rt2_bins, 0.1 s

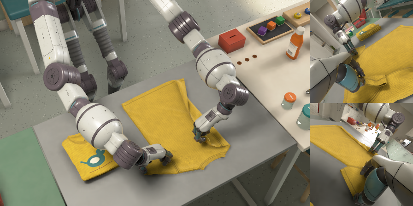R 924 -147 22, 1 2 -100, 0 100 2, 67, tips 21 15 153, 30 102 154, 6 101 155. L 926 105 44, 0 1 -100, 0 100 1, 0, tips 24 -53 151, 31 -72 155, 6 -67 153. Base. Camera 1600 -558 1432, -53 33 -78, 53 85 -1

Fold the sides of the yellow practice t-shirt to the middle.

0 128 128 128 128 128 128 110 128 127 128 128 128 128 128 128 128 128 128 128 128 128 128 255 128 128 128 128 128 128 128 128 128 128 128 128
